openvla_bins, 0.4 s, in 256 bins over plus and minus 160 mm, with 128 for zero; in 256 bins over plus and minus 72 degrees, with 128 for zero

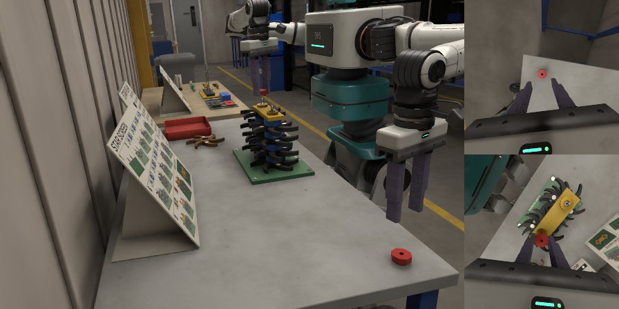R 99 -212 1217, 8 93 35, -75 29 -60, 34. L 322 102 681, 8 93 35, -87 24 -43, 52. Base. Camera 1272, -8 -93 -35

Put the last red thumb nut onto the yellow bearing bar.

128 128 128 128 128 128 48 132 162 137 128 126 127 103 128 128 128
